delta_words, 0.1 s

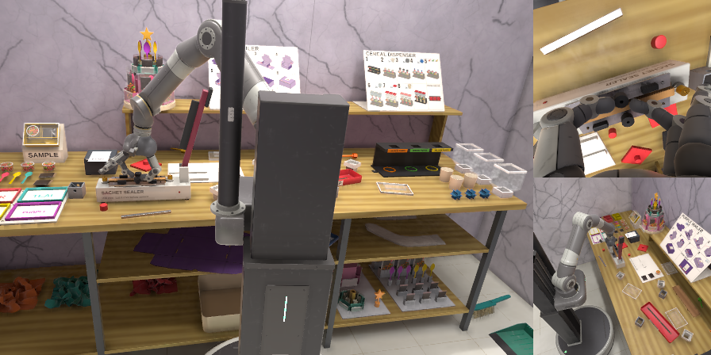R -435 646 1411, -16 99 1, -98 -16 10, 22, tips 0 -23 158, 30 120 161, 0 22 160, -30 125 157. Base. Camera 739, 3 40 92, 100 -7 0

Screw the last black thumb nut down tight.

R right 0 cw 1 close 7t500503500i500504496m500495500r500500500 B500500500
